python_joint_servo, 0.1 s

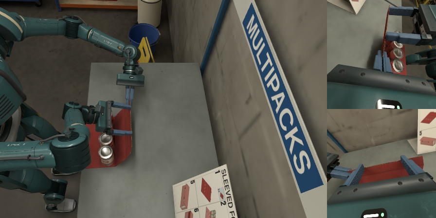R joints 98 5 -130 115 -161 90 133, 489 -9 1013, 93 3 -37, 3 -100 -1, 104. L joints 50 39 -55 83 -69 69 -59, 492 89 979, -8 -82 -56, -98 -3 18, 1. Torso joints 474. Base. Camera 513 -471 1878, 12 50 -86, 99 -8 9
right.servo_j([1.719, 0.079, -2.267, 2.004, -2.810, 1.570, 2.323])
right.gripper.move(0.104)
left.servo_j([0.867, 0.680, -0.960, 1.442, -1.205, 1.200, -1.027])
left.gripper.move(0.001)
torso.move(0.474)
base.move(0.000, 0.000, 0.000)

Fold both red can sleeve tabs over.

right.servo_j([1.702, 0.063, -2.292, 1.984, -2.853, 1.597, 2.340])
left.servo_j([0.868, 0.684, -0.959, 1.449, -1.206, 1.197, -1.026])
left.gripper.move(0.000)
